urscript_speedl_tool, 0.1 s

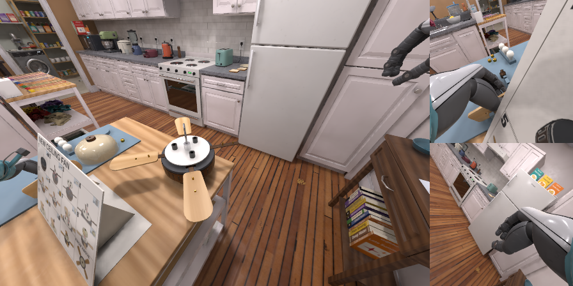R 392 79 333, 1 94 34, 5 -34 94, 14, tips 15 32 125, 21 61 125, 4 62 125. L -672 465 381, 28 90 34, 84 -5 -54, 13, tips 15 -33 125, 21 -61 125, 4 -61 125. Base. Head 0 39. Camera 544, 0 63 78, 100 0 0

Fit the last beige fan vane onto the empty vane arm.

speedl(in_tool([0.000, 0.000, 0.000, 0.00, 0.00, 0.00]), a=5) # right
rq_move(218) # right
set_thumb([0.000, 0.000, 0.000]) # right
set_index([0.000, 0.000, 0.000]) # right
set_middle([0.000, 0.000, 0.000]) # right
speedl(in_tool([0.000, 0.000, 0.000, 0.00, 0.00, 0.00]), a=5) # left
rq_move(228) # left
set_thumb([0.010, -0.070, -0.021]) # left
set_index([0.000, 0.042, -0.011]) # left
set_middle([0.005, 0.040, -0.019]) # left
set_base([0.000, 0.000, 0.00])
set_head([0.00, 0.00])
